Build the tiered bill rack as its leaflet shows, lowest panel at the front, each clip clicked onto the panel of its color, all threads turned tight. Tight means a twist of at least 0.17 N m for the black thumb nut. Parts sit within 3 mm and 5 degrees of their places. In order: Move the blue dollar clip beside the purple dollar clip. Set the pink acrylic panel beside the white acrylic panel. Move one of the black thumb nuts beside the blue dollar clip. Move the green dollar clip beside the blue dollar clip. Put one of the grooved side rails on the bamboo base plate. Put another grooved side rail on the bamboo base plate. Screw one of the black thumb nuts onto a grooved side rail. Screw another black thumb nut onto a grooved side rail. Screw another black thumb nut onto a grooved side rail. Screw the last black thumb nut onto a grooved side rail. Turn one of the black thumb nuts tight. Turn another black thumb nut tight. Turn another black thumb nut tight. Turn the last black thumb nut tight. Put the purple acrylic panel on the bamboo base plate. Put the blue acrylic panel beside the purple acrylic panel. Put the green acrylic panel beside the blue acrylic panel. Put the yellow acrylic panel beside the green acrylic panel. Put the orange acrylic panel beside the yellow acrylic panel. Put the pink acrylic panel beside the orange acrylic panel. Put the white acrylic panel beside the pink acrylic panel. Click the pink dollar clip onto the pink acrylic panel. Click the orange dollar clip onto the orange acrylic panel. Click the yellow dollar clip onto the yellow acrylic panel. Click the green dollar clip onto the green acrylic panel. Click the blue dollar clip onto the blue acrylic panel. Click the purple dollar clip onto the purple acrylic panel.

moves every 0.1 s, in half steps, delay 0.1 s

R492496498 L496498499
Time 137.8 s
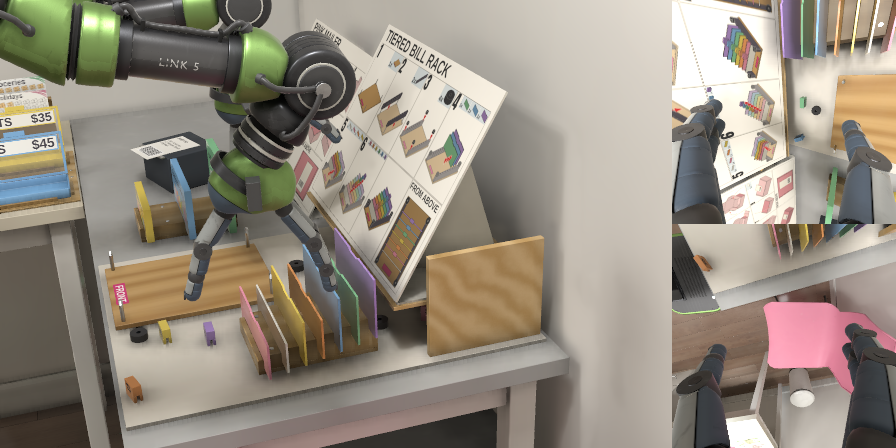C524 R474618482500600500599500513126t500425646i512574647m488574647e412532465 L477618576547588506413548489126t500575645i512426647m488426647e380557563

E491500
E470500
L498498500 E449499
E443499
E457499
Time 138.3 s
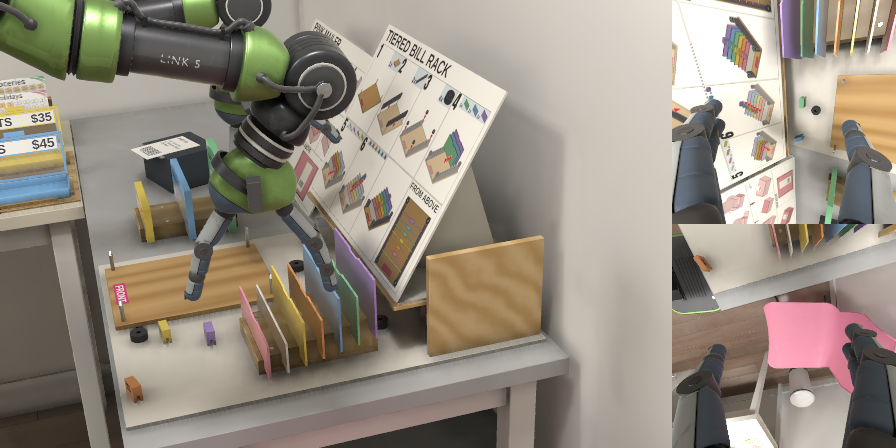C524 R474618482500600500599500513126t500425646i512574647m488574647e413530465 L477618576547588506413548489126t500575645i512426647m488426647e380557563

hold
hold
hold
hold
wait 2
R502494496506496496500 L500498492504506496500
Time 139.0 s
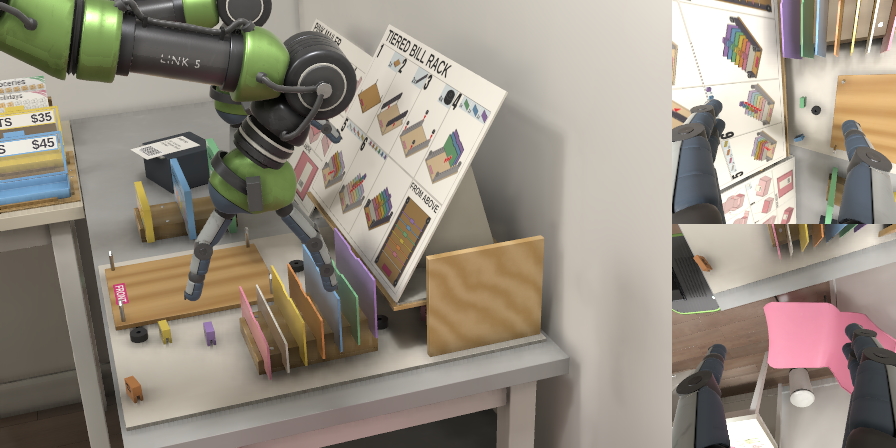C524 R474618482500600500599500513126t500425646i512574647m488574647e413530465 L477618576547588506413548489126t500575645i512426647m488426647e380557563

R516490495516490489500 L505500482508514490500
R538482492527480479500 L510500465513528479500
R553472487538472466500 L514500451521542471500
R567458481546460456500 L513494433528556465500
R571446475550454450500 L510490423534564460500
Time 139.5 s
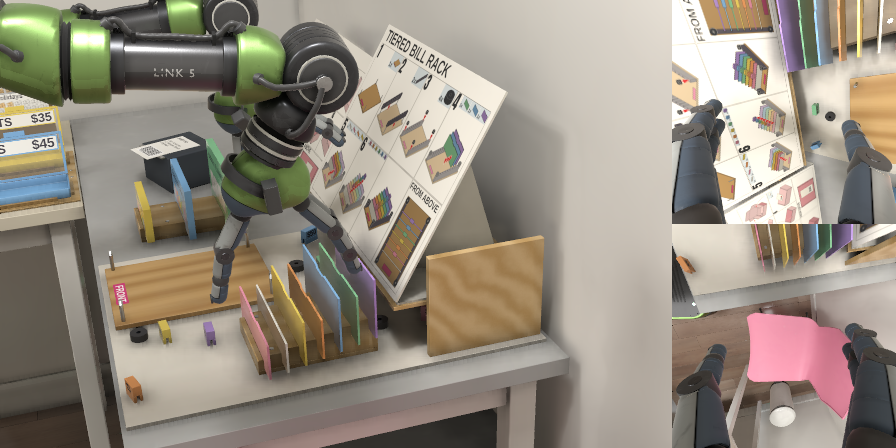C524 R484615481515596522594479526126t500425646i512574647m488574647e407542458 L480618568561579503422560514126t500575645i512426647m488426647e373563558

R567432467547446444500 L506484418538566460500
R554424459541444440500 L498480418540566460500
R536416450531440436500 L490474418540566462500
R517410445523440435500 L480468419542564464500
R499406438515440433500 L472462419544564466500
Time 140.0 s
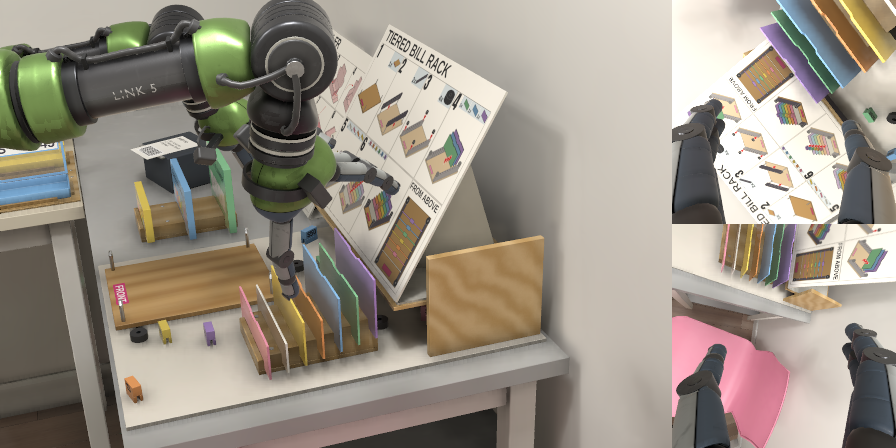C524 R496598472535573559557433548126t500425646i512574647m488574647e400552446 L481613550579560487461566565126t500575645i512426647m488426647e357573552

R483406435507438432500 L464460420547562468500
R467406429497438430500 L456456420549562468500
R452408426489440430500 L450454420551560468500
R438412425479442431500 L442452425553558467500
R426414423471442431500 L436450427555556467500
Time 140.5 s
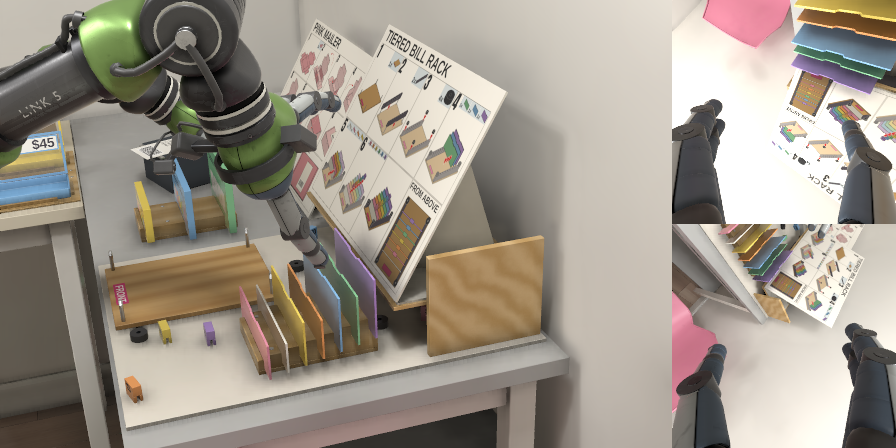C524 R491579458537556574499420561126t500425646i512574647m488574647e390561439 L473605533582549471507542590126t500575645i512426647m488426647e343578550

R416418426463446434500 L437452435553552469500
R410424426457448436500 L441456445547544474500
R405428428451452438500 L456466460535532480500
R405434428445456441500 L469476473523522485500
R407440436445464447500 L483486487512512491500
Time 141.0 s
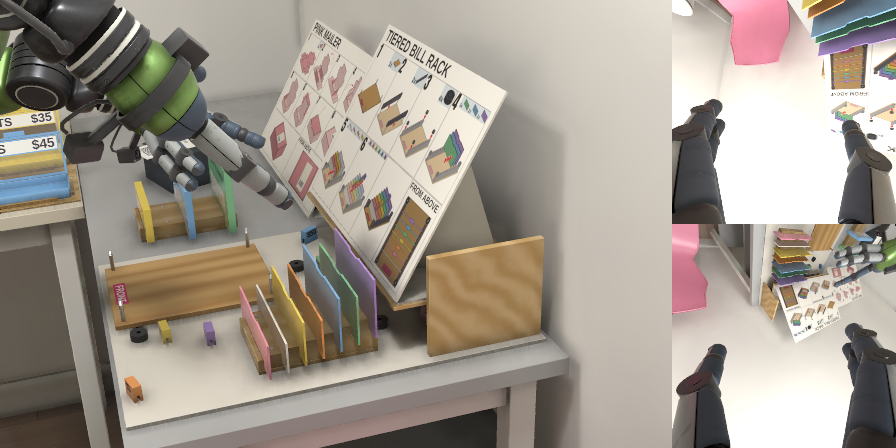C524 R470560440537562569436463567126t500425646i512574647m488574647e373571433 L461595520579546460544502590126t500575645i512426647m488426647e327581552

R415448444448470454500 L492494496
R434460459460478466500
R455472472471486477500
R475486487485492489500
hold
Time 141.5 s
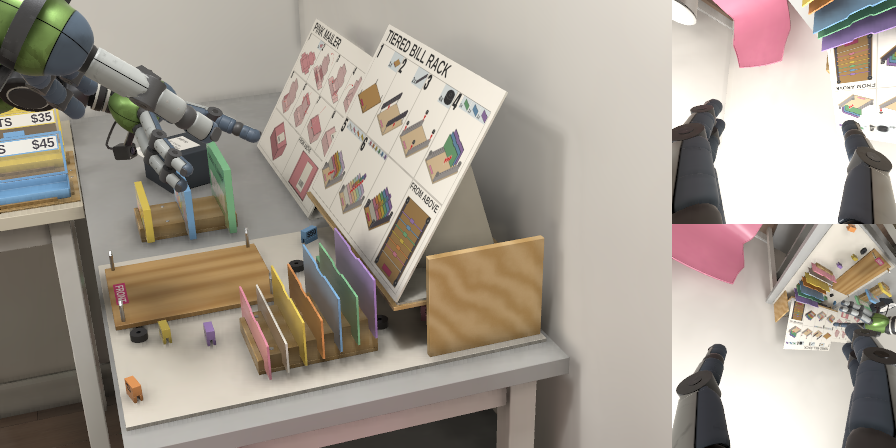C524 R458553431543570556422499562126t500425646i512574647m488574647e364575432 L460594519579545459547500589126t500575645i512426647m488426647e326582552

hold
hold
hold
L496498500
hold
R496496502 L494498500
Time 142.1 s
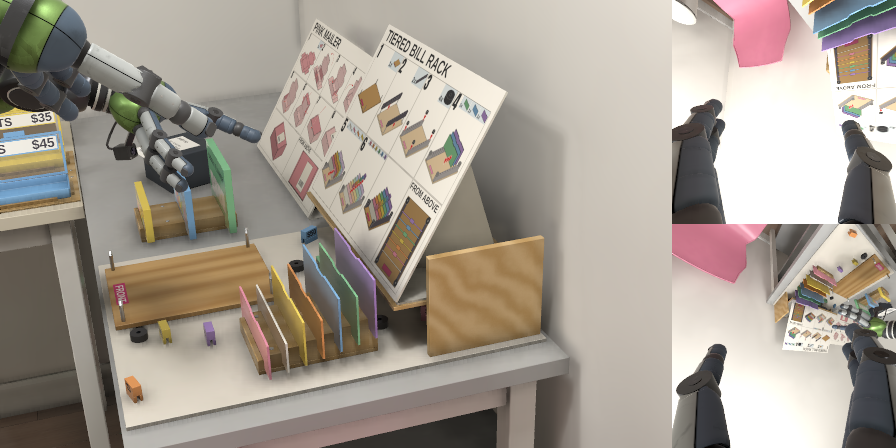C524 R457553430543571556421500561126t500425646i512574647m488574647e363575432 L460594519579545459546500589126t500575645i512426647m488426647e326582552

R494496502 L494498502
hold
L496498502
hold
hold
B502502502
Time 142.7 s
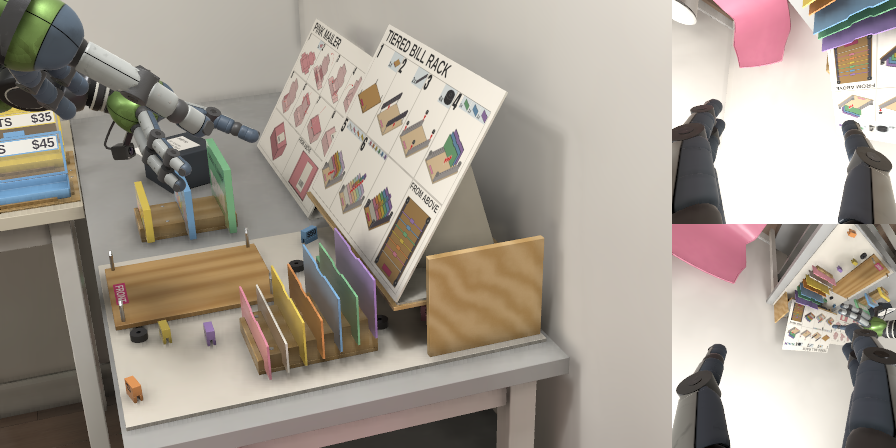C524 R457552430543571556421500561126t500425646i512574647m488574647e363575432 L459594519579545459546500589126t500575645i512426647m488426647e325582552

B507511507
B514524514
B521536521
B526545527
B529551531
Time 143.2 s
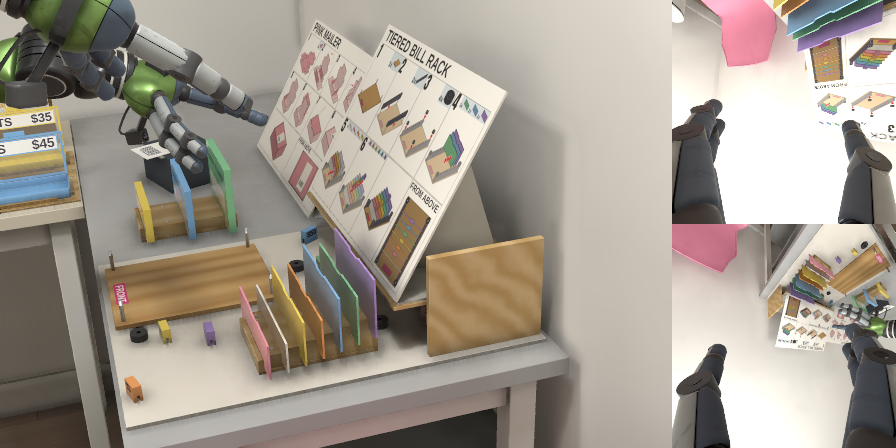C524 R464552448541570559418500557126t500425646i512574647m488574647e370575444 L463594537581545463542500591126t500575645i512426647m488426647e327582562

R500498508 B530553532
B528549530
B524542526
B518531520
B511519512
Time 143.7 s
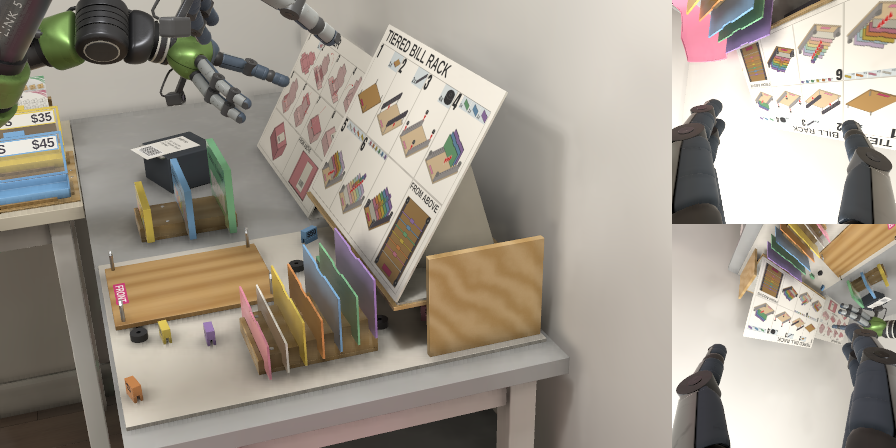C524 R480552499534571562412500547126t500425646i512574647m488574647e387575484 L469594587584545471532501595126t500575645i512426647m488426647e331582596

hold
hold
hold
hold
hold
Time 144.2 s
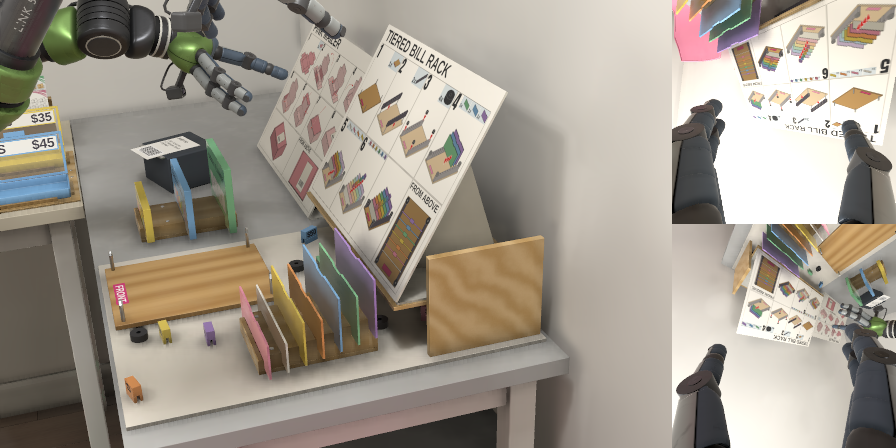C524 R480552499533570563412500547126t500425646i512574647m488574647e388575486 L468594587585545473531500595126t500575645i512426647m488426647e331582598

hold
hold
hold
hold
hold
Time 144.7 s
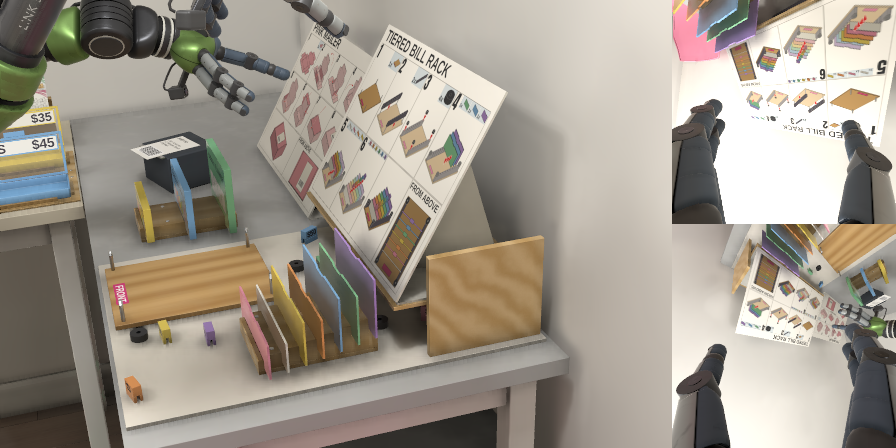C524 R481552501533571563412500547126t500425646i512574647m488574647e389575486 L469594589585545472531500595126t500575645i512426647m488426647e331582598

hold
hold
hold
R498502504 L498502504
R496508502e500510500 L496510502e502510500
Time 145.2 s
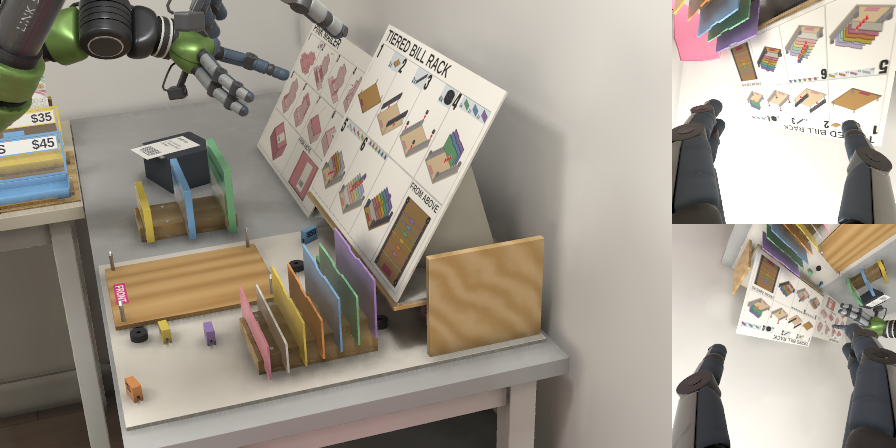C524 R481552500533571563412500547126t500425646i512574647m488574647e389575486 L469594588585545472531500595126t500575645i512426647m488426647e331582598

R496520500e502522500 L496520500e502522500
R496532500e504536500 L496532500e502536500
R498542500e502544500 L498542500e502546500
R498554502e498550502 L498554502e502550500
R498560502e494554501 L498560502e500552500
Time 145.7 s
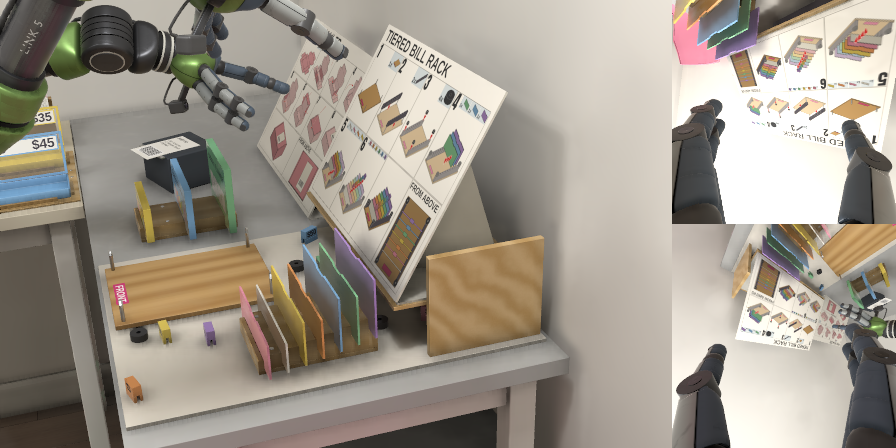C524 R481559500533570563412500547126t500425646i512574647m488574647e388581486 L468601588585545472531500595126t500575645i512426647m488426647e331587598

R496560501e494554501 L498560502e500552500
R496554501e498552502 L498554502e502552500
R496550501e500550500 L498550500e502552500
R498548502e502550500 L498550500e502550500
R498546502e502550500 L498548500e502550500
